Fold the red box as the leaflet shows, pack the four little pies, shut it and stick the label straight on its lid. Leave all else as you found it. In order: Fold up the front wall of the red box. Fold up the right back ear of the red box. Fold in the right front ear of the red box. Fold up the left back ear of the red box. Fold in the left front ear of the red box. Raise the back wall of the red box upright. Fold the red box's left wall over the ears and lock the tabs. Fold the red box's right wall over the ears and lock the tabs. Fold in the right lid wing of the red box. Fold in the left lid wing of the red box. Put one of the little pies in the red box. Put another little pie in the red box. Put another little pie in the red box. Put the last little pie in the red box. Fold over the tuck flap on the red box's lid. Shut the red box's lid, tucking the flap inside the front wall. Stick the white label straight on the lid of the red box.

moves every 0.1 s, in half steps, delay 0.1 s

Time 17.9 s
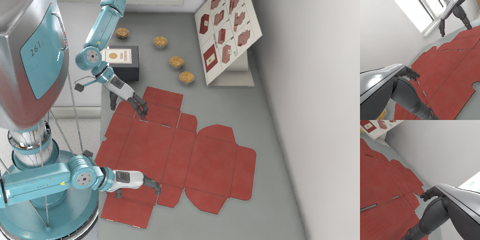C552 R498779399526597503596474511096t515488623i521605625m504606625e396725367 L486778475523597490411526538096t516513623i521394624m504393625e470711556

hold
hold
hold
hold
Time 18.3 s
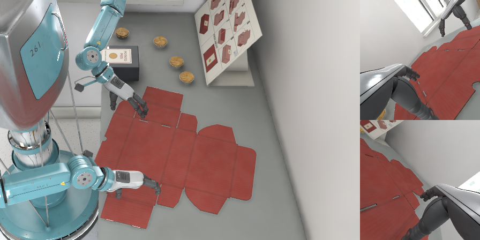C552 R498779399526597503596474511096t515488623i521605625m504606625e396725367 L486778475523597490411526538096t516513623i521394624m504393625e470711556

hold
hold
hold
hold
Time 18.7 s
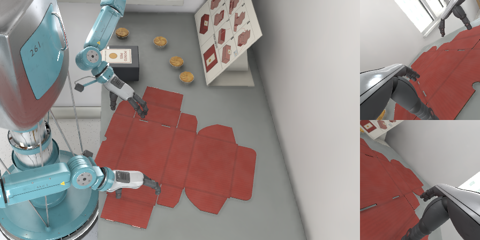C552 R498779399526597503596474511096t515488623i521605625m504606625e396725367 L486778475523597490411526538096t516513623i521394624m504393625e470711556

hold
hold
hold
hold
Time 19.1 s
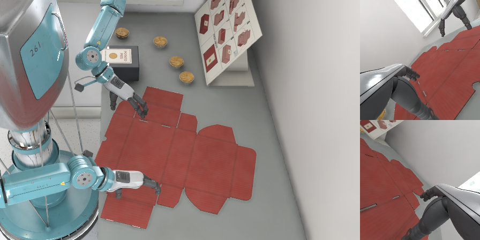C552 R498779399526597503596474511096t515488623i521605625m504606625e396725367 L486778475523597490411526538096t516513623i521394624m504393625e470711556

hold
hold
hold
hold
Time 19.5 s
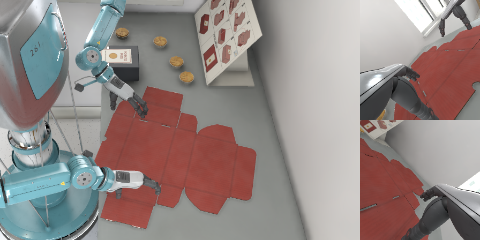C552 R498779399526597503596474511096t515488623i521605625m504606625e396725367 L486778475523597490411526538096t516513623i521394624m504393625e470711556

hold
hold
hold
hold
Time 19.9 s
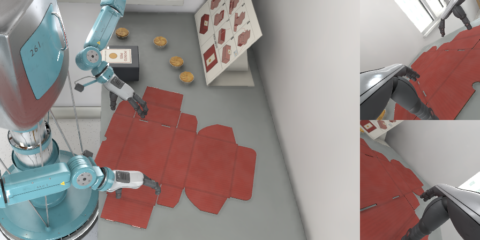C552 R498779399526597503596474511096t515488623i521605625m504606625e396725367 L486778475523597490411526538096t516513623i521394624m504393625e470711556

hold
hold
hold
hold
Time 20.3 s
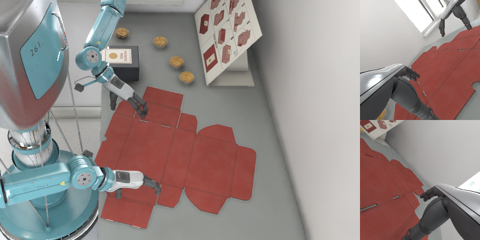C552 R498779399526597503596474511096t515488623i521605625m504606625e396725367 L486778475523597490411526538096t516513623i521394624m504393625e470711556

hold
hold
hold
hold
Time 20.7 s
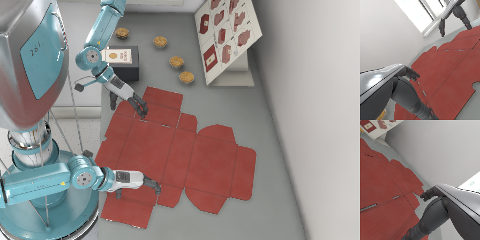C552 R498779399526597503596474511096t515488623i521605625m504606625e396725367 L486778475523597490411526538096t516513623i521394624m504393625e470711556

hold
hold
R480498514495510495500t500504501i500499500m500499500 L508498492496486507500t500498500i500503501m500502500
R463498526488520491500t500511501i500493501m500493500 L516494483491472512500t500493501i500512501m500507500
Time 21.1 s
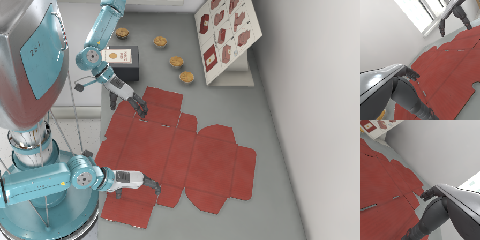C552 R498778399527596502596473511096t515488623i521605625m504606625e394726369 L486778475523597490411525538096t516513623i521394624m504393625e470711555

R452496529486526488500t500516501i500488500m500488500 L520492478490466514500t500488501i500517501m500512500
R452496527486528488500t500513500m500488500 L520494478490466516500t499485501i500514500m500513500
R452498527486528488500t500512500i501495498m500488500 L522494477490466516500t499486500i500512500m500513500
R454496528486528488500t500513500i500494499m500488500 L524494479490466516500t500487500i500513500m500512500e504510466
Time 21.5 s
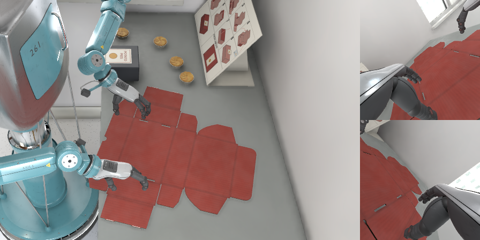C552 R488778405533594488594466496072t515505624i521591626m504593625e379732390 L490777470515598487402516513074t515498624i521412625m504407625e470715549

R454496528486526488500t500507500i500489500m500488500e444500595 L523494481490464516500t500487500i500513500m500512500e506508467
R454496528488522489500t500505500i500487500m500489500e452492569 L524492479490464514500t500487500i500512500m500512500
R454498528495510488500t500503500i500494500m500495500e456486528 L524494479490466514500t500489500i500504500m500512500
R453498523501502488500i500496500m500497500e456482495 L524494479490466514500t500491500i500504500m500510500
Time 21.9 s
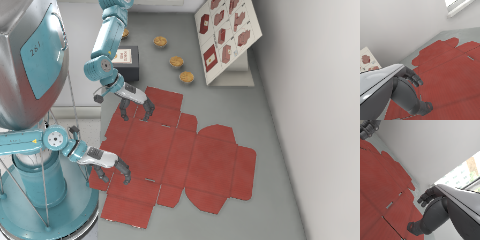C552 R479777410537589475589458483050t515514624i521579625m504579625e368731405 L494776466507598483401505487042t515482624i521428625m504422625e470717542

R453498523505496487500e458480479 L524494479490466516500t500499500i500503500m500501500
R453500523505496487500t500508499i500493499m500496499e458478488 L524494479490466516500t501491498i500510498m500502499
R453502525505496487500t500501500i500499500m500499500 L526496480490466516500t500498500i500501500m500502500
R454504528505494489500 L525496481490466514500t500493499i500502500m500504500
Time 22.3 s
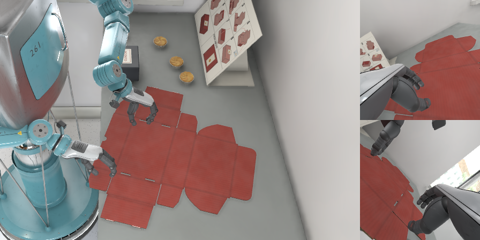C552 R469776415546586478585450483041t515519624i521574625m504576625e359727403 L499774461501597477407492463028t515474624i521434624m504428625e470718535

R456508526503494488500 L525498481488466514500t500502501i500496501m500501501
R459514525503494486500 L525498481488466514500
R465524526505496487500 L525502481490466516500
R473534524505496489500 L523506481490466516500
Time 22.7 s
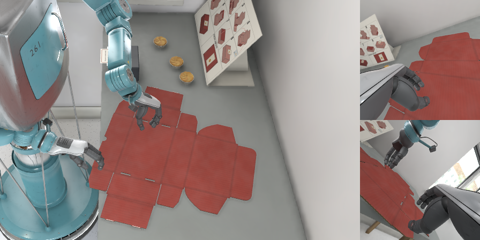C552 R460778421554582483581443486044t515517624i521576625m504576625e355724401 L504774457497595469421479443029t515475624i521431625m504430626e470720528

R485540521503494488500 L520510484490466514500m500501500
R496546516503494486500 L517516488490466514500
R503548513503494486500 L515520489490466516500e499500471
R506546510503494488500 L513522491490466516500e498500475
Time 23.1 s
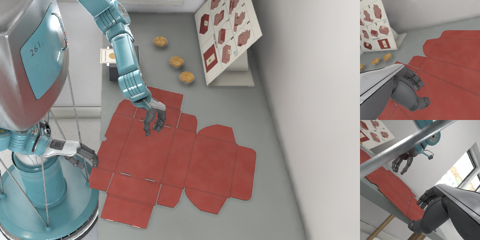C552 R458787425562577487576436487044t515517624i521576625m504576625e361727397 L508777453495592461440466427029t515475624i521431625m504431626e469720521

R503528505 L510520494490466514500e496502476
R501510502 L505522495490466514500e491504479
R500502502500500500500 L505522495490466514500e493502480
R500500500 L505524497490468514500
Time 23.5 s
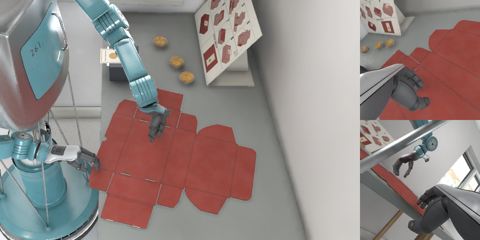C552 R459792427566574489574433488044t515517624i521576625m504576625e365729397 L510781452495588453464455418029t515475624i521431625m504431626e468721516

L504524499494478509500
L500524500
L500524500
L500522500
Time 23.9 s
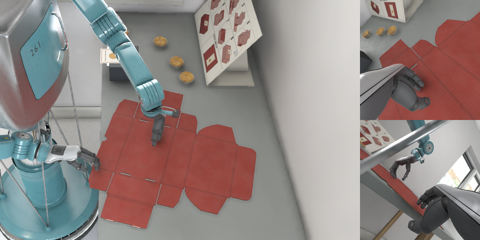C552 R459792426566574489573433488044t515517624i521576625m504576625e365729397 L510786451497586450477450416029t515475624i521431625m504432625e466721514

L498518500m500497501
L499516498m500495502
Li501496502m500493502
Li501495502m500492503
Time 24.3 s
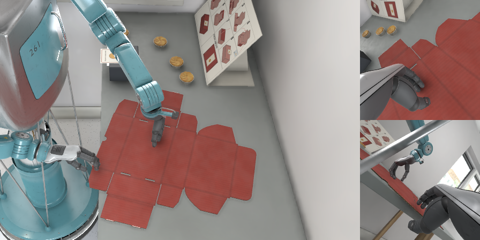C552 R459792427566574489573433488044t515517624i521576625m504576625e365729397 L511787452497587450477451416025t515475624i521434624m504436624e466721514

Li501494502m500491503
Li501493502m500490503
Li501492502m500489503
R502502499 Li501492502m500488503
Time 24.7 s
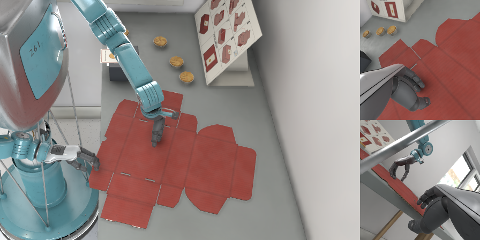C552 R459792427566574489573433488044t515517624i521576625m504576625e365729397 L511786452497587451477451416026t515475624i521434625m504435624e466721514

Li501491502
Li501491502m500487504
R502500499 Li501490502
Lm500487504
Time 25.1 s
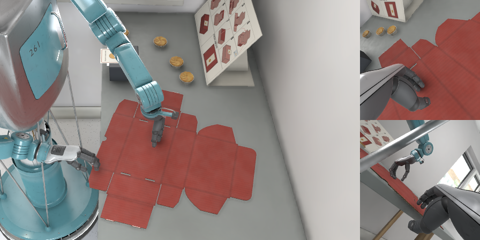C552 R459792426566574489573433488044t515517624i521576625m504576625e365729397 L511786451497587450477451416027t515475624i521433625m504434624e466721514

Li501490501m500486504
R513500499 Li501489501
R527498498 Lm500485504
R542498498
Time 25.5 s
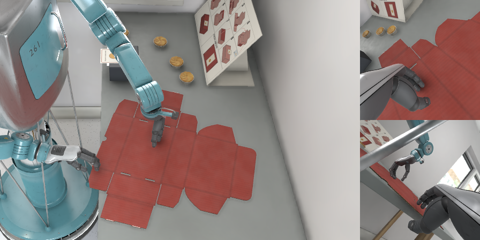C552 R460792426566574489573433488044t515517624i521576625m504576625e366729397 L511786451497587450477451416028t515475624i521432625m504433624e467721513

R546498497 Li501490502m500485504
R535486498501502502500 Li501490502
R516464500502502509500 Li501489502m500485504
R512450503502502515500 Lm500484504
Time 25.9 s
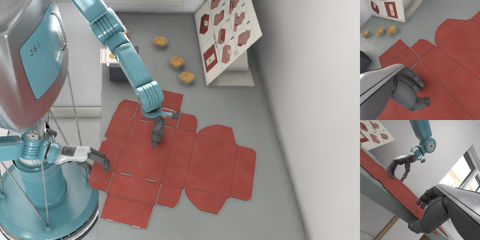C552 R467789426565575489574434487044t515517624i521576625m504576625e367730399 L511786451497587450477451416028t515475624i521431625m504432625e467721513

R521448507503504519500e471490532
R534450511503506521500e493500535
R544452513505506522500t501504500e514508528
R552456513505504522500t502506500e536518511 Li501490501
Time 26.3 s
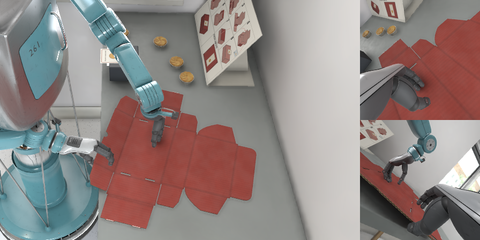C552 R470781427555583489581444484049t514512624i521576625m504576625e364729404 L510786451497587450477451416029t515475624i521431626m504431625e467721513

R557464512504504524500t502508500e559524494 Lm501484504
R561476511504502524500e581526479
R566486510506500524500t503510499e598524469
R567496510506500524500t503511499e610520465 Li501490501
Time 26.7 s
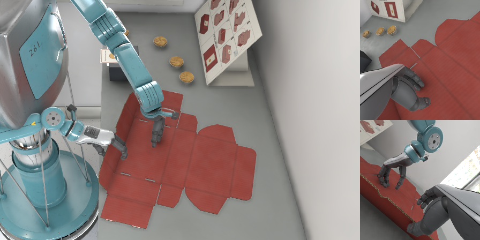C552 R481774429539592491589460480049t514512625i521576625m504576625e380734402 L510786451497587450477451416029t515475624i521431625m504431625e467721513

R570506509506500526500t503511499e615512469
R568518507504500526500t503510499e614502472
R565528506504500524500t503509499e604496478 Lm500483504
R549528504502500517500t503508499e574494492
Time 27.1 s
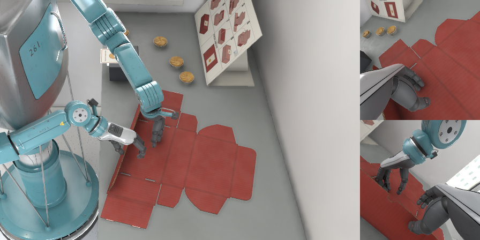C552 R494775432522597495595477479044t514517624i521576625m504576625e402736396 L510786451497587450477451416029t515475624i521430625m504431625e467721513

R527516500502502509500
R511508497t503505500
hold
Rt503504500
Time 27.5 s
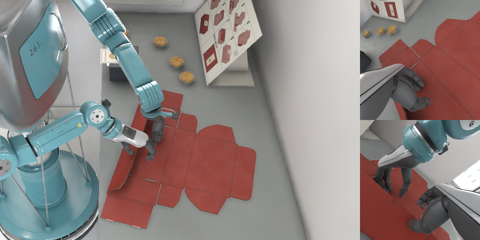C552 R498778432517599497596483479042t515519624i521576625m504576625e406735396 L510786451497587450477451416030t515475624i521430625m504431625e467721513

hold
Rt502503500 Li501491501
R501500496t501502500i500498500m500497500 Lm500483505
R483466492502506500500t500500501i500495500m500495500
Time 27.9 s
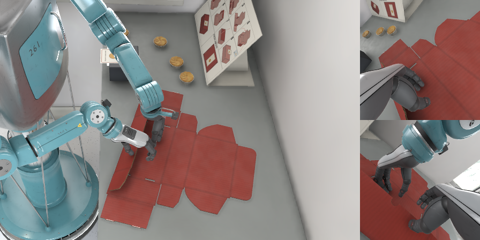C552 R498778432517599497596483479043t515519624i521576625m504576625e406735396 L510786451497587450477451416030t515475624i521430625m504431625e467721513

R466432481504512501500t500500501m500495500
R468426455509524504500t499500500i500495500m500496500
R482440430515532508500t500506499i500498500m500499500e486498480 L499516506498502500500m501482504
R505464415517536508500t500511498i500496499m500498499e501496478 L501492515499510496500i500492501
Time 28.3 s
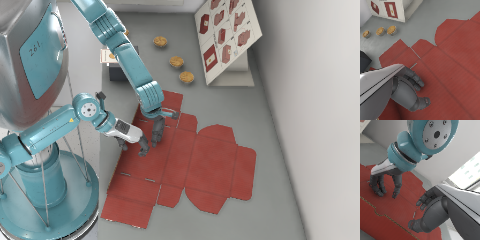C552 R492766429516599500594485470038t515518625i521571625m504571625e402735395 L510786451497587450477451416030t515475624i521430625m504431625e467721513

R524486413517536506500t500503500i500499500m500499500 L500462527502518490500
R538506423517536506500t500502500i500498500m500499500 L498444533503526486500i500501500m500487502
R545520433517536506500t501509498i500493499m500496499 L493440527504532483500i500507500m499505499
R550528440517536506500t500502500i500499500m500499500e545494503 L486446523506534483500i500508499m499514497
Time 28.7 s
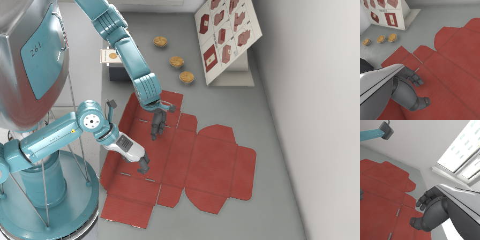C552 R497763411512599511582496444029t515525624i521568625m504569625e406734393 L510777456496588452462455419041t515475624i522424626m505415629e468721524

R550530448517534506500t500498501i500503501m500501501e552488490 L480452522506534483500m500514496e510490552
R548530456517534506500t499495501m500502501e553486486 L474458522506534483500
R545530460517536506500e551484486 L470462521506534483500
R540532464517536506500e548484489 L465468518506534483500m500501500
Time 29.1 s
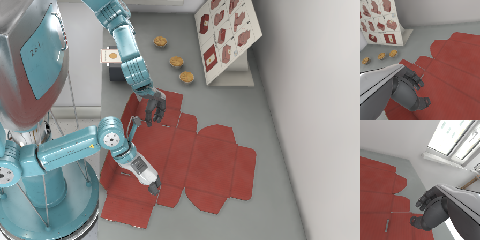C552 R507769400511597520566509425029t515525624i521569626m504569625e417732390 L506768461497590457438465430030t515476624i522431625m504430625e469720534

R536534470517534506500e546482491 L463472518506534483500m500501500
R530534477517534506500e540484496 L459480515506534483500
R525534481517534506500e538484495 L458486512504534483500
R519534488517534506500e533484498 L455494505504534483500
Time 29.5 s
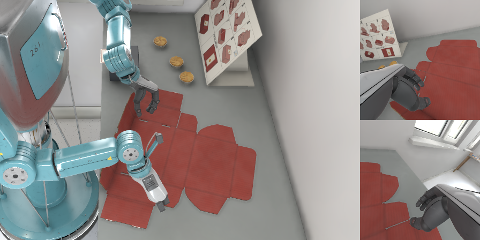C552 R514776395512595530544522413030t515525624i521569626m504569625e426728389 L498762464499592462419477446030t515475624i522431625m504430625e468718543

R515532491517534506500e532482496 L456502502506534483500
R512528493517534504500e531482491 L460508496506534483500
R512522493517536506500e528484497 L462512495506532483500
R510518494517536506500e527488509 L467516494506532483500
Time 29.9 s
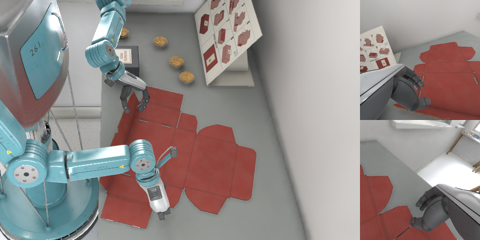C552 R518782393517591538520535408030t515525624i521569626m504569625e432725388 L489763465502594465406490467030t515475624i522431625m504431625e467718547

R509514498517534506500 L469518492506534483500
R507510496517534506500 L471518491506534483500
R505504495517532506500 L471518491506534483500
R503502497512520503500 L473516491504534483500
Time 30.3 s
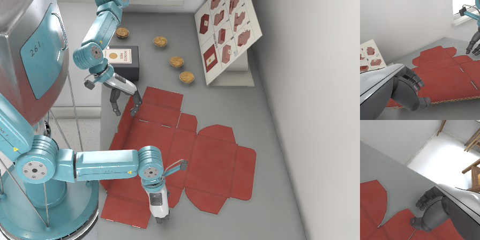C552 R520784393523587544496547412030t515525624i521569626m504569625e437723391 L483766463506595469400504491030t515475624i522431625m504431625e466718549

R502500500504508501500 L475516494504534483500e504494509
R500500500 L477514494506532483500e506492508
L481512495506530483500e504492507
L489508495502520490500
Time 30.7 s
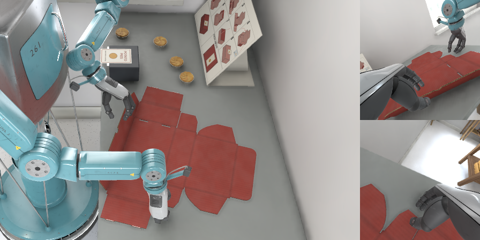C552 R520784393526585546489550414030t515525624i521569626m504569625e437723391 L478769462511595470402515512030t515475624i522431625m504431625e467717550

L496504499501508496500
hold
hold
hold
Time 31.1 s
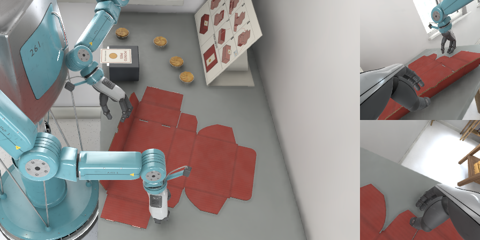C552 R520784392525585546489549414030t515525624i521569626m504569625e437722391 L477770462513595471404520521030t515475624i522431625m504431625e467716551

hold
hold
hold
hold
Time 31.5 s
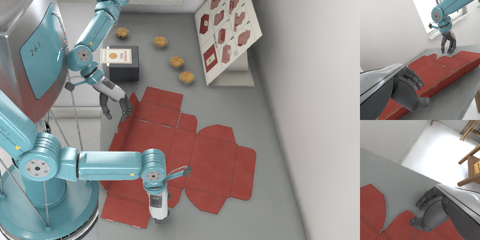C552 R520784392525585546490549414030t515525624i521569626m504569625e437722391 L477770462513595471404519521030t515475624i522431625m504431625e467716551

L509520498499500496500t500495500i500505500m500505500
L517540496498500491500
L522550495497500489500t500495500i500505500m500505500
L521546497497500489500t500495500i500505500m500505500
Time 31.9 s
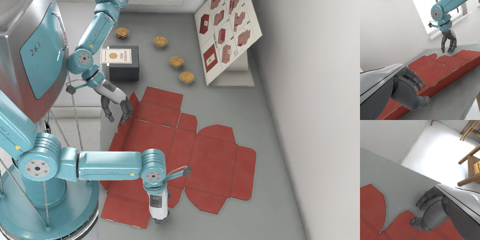C552 R520784392525585546490549414030t515525624i521569626m504569625e437722391 L479775461517594470405523521021t516471625i522435625m504435625e465718550

L513530497i500505500m500505500
L504510499t499496500i500505500m500505500
Lt499495500i500505500m500505500
Lt500495500i500505500m500505500
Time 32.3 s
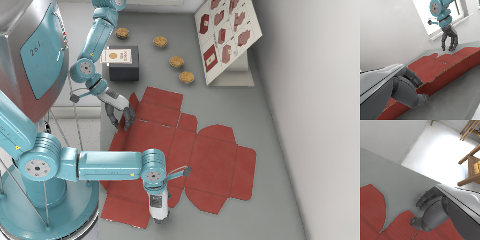C552 R520784392525585546490549414030t515525624i521569626m504569625e437722391 L482780461520593469406527521011t515466625i522441625m504441625e464719549

Lt500495500i500505500m500505500
Lt500495500i500506500m500505500
Lt500495500i500505500m500505500
Lt501494498i499504499m500502499
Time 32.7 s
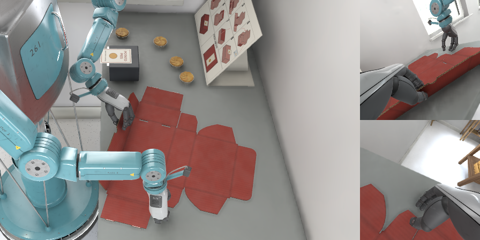C552 R520784392525585546490549414030t515525624i521569626m504569625e437722391 L482780461520593469406527521001t515462625i522446626m504445626e464719549

Lt502484493i498509495m500505496
Lt503474488i498514492m500508495
Lt503473487i499516492m500509495
L500500500
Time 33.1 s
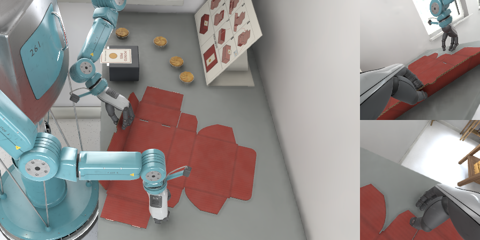C552 R520784392525585546490549414030t515525624i521569626m504569625e437722391 L482780461520593469406527521000t515460624i520448625m504446625e464719549

hold
R500500502 L504478499501500504500e517488504
R499502506 L513438497499500514500e534470513
R500504508 L519406497499500522500e543454519
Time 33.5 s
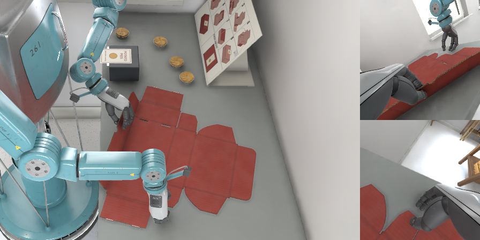C552 R520784393525585546490549414030t515525624i521569626m504569625e437723391 L482777461518593469405525521000t514459624i520447625m503446625e467717550

R500502510 L520394495498500526500e545450517
R502502517 L514418495499500520500e534460511
R503504528 L507460498e517480504
R508502535 L502488499500500502500
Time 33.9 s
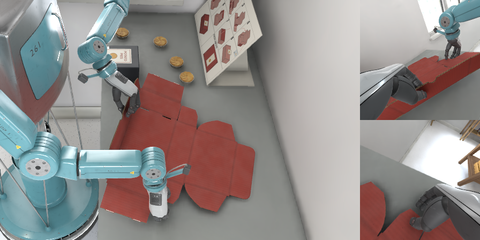C552 R520785395525585546489549414030t515524624i521569626m504569625e437723392 L485760460505595468403512520000t514459624i520447625m503446625e473710552

R507502539
R507500531 L496522501499500496500
L487564501499500485500
L479594503501500478500t503476489i500518492e460548486
